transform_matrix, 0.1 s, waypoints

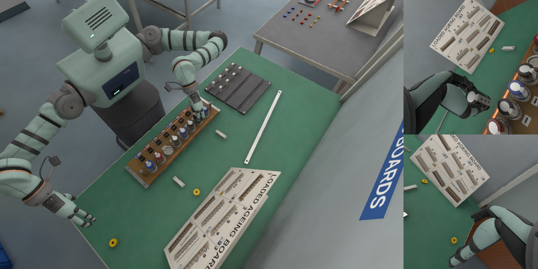R 501 -421 231, 0 0 -100, 100 0 0, 81, tips 13 -10 103, 18 89 104, 3 90 105. L 513 92 148, 0 1 -100, -96 28 0, 27, tips 13 -18 104, 21 -58 105, 6 -58 104. Base. Camera 835 -226 832, -32 34 -89, 77 64 -3
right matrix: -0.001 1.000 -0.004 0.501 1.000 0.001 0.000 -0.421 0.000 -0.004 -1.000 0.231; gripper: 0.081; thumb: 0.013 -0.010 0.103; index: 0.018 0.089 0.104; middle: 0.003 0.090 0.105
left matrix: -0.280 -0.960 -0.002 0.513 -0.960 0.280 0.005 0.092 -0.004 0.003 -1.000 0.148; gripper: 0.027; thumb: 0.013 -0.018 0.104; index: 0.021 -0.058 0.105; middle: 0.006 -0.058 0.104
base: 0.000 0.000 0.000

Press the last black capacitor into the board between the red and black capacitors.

right matrix: -0.010 1.000 0.007 0.501 1.000 0.010 0.009 -0.421 0.009 0.007 -1.000 0.231
left matrix: -0.496 -0.868 -0.006 0.502 -0.868 0.496 -0.002 0.023 0.004 0.005 -1.000 0.155; gripper: 0.012; thumb: 0.018 -0.050 0.092; index: 0.018 -0.041 0.100; middle: 0.005 -0.045 0.099
